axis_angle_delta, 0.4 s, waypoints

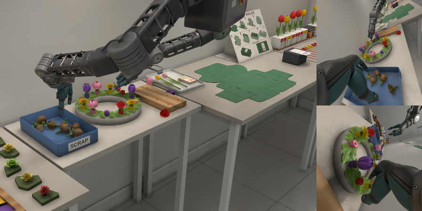R 448 -69 78, 64 -9 -76, 13 99 0, 33, tips 15 14 124, 15 80 126, 6 44 74, -10 40 66. L 418 398 166, 0 -1 -100, -32 95 -1, 48, tips 15 -4 124, 15 -89 125, 6 -44 74, -10 -40 66. Base. Camera -508 1560 866, 38 -82 -43, -90 -44 4

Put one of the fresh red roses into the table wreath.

right position: 0.0 0.0 0.4; rotation: 0.11 0.96 -0.25 0.1; gripper: 3.3; thumb: 0.0 0.1 0.0; index: 0.0 -0.1 0.0; middle: 0.0 0.0 0.0; ring: 0.0 0.0 -0.1
left position: 0.0 0.0 0.1; gripper: 4.8; thumb: 0.0 0.0 0.0; index: 0.0 -0.1 0.1; middle: 0.0 0.0 0.0; ring: 0.0 0.0 0.0
